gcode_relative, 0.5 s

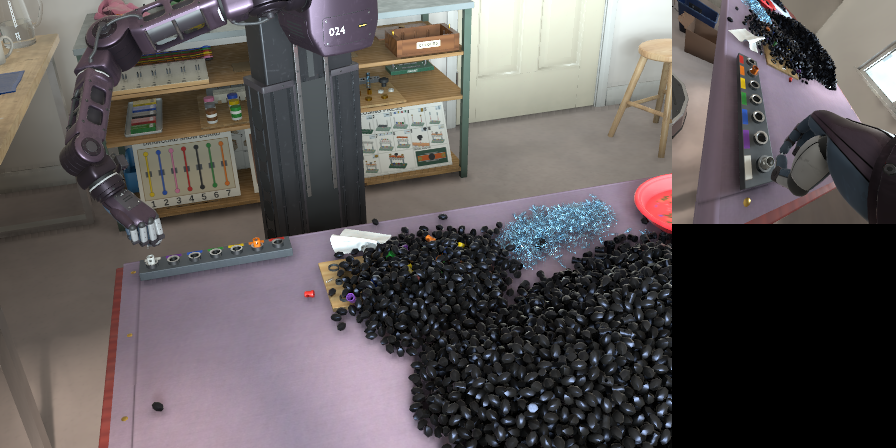R 220 -525 63, 0 0 -100, 86 51 0, 0, tips 14 30 90, 16 46 92, 5 37 60, -8 34 54, -18 33 48. Base. Camera 1402 -781 733, -76 42 -49, 52 85 -7

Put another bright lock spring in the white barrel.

G91 G1 X1.4 Y-1.4 Z-19.0
